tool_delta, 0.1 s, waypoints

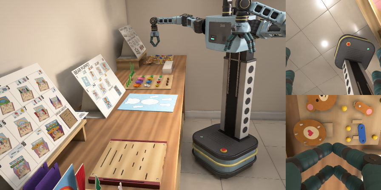R 90 382 2245, 0 100 0, 98 0 -17, 0, tips 19 -8 130, 19 6 131, -19 6 130, -19 -7 130. L 481 257 1215, 0 100 0, -69 0 72, 112, tips 19 66 131, 19 -66 131, -19 -66 131, -19 66 131. Base. Camera 1343, -3 37 93, 100 7 0

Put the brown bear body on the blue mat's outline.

R500492523499500501502t500496500i500505500m500505500r500496500 L500500500500500500500 B500500500
